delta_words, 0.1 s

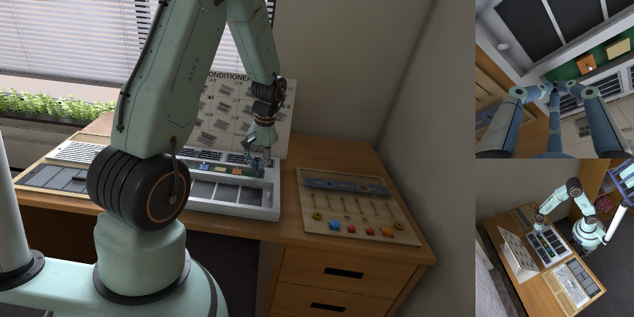R 103 487 726, 1 100 2, -39 -1 92, 10, tips 0 -12 146, 11 7 146, -12 7 146. Base. Camera 562, 4 54 84, 100 -7 0

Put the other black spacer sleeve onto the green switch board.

R down 2 away 2 tipaway 2 cw 1 close 10t500505497i494496496m506496497 B500500500
